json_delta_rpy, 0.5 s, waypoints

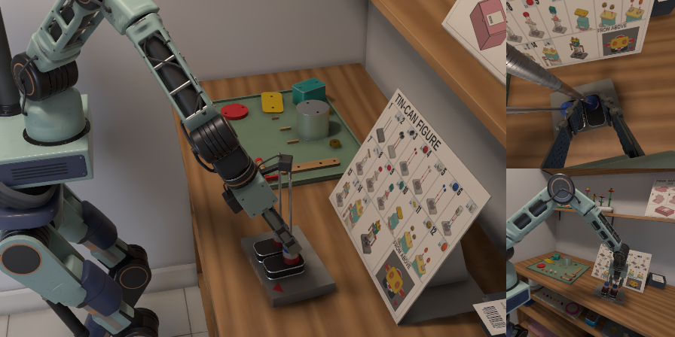R 467 -414 104, 45 6 -89, 14 -99 0, 42. Base. Camera 222 -1551 1012, 14 83 -54, 98 -18 -4

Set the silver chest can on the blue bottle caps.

{"arm": {"position": {"x": -59.6, "y": 36.1, "z": 71.6}, "rotation": {"roll": 0.0, "pitch": 0.2, "yaw": 6.9}, "grip": 0.46}, "base": {"forward": -0.1, "left": 0.1, "turn_left": 0.0}}
